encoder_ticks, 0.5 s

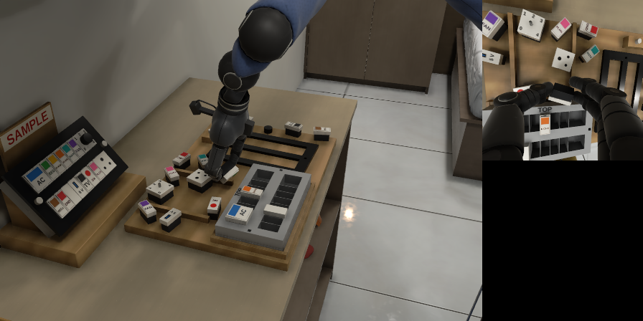R joints 129 8 -124 98 -71 21 -88, 802 -16 102, 20 -23 -95, -20 -96 19, 30, tips 0 -28 176, 15 21 177, -15 28 178. Torso joints 465. Base. Camera 587 876 697, 16 -83 -54, -98 -18 -1
3510,2137,632,3162,1244,2284,1049,30,0,-28,176,15,21,177,-15,28,178,465,0,0,2048

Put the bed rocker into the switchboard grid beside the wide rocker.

3468,2030,634,2965,1265,2420,881,15,0,-23,175,15,21,177,-15,20,176,466,0,0,2048
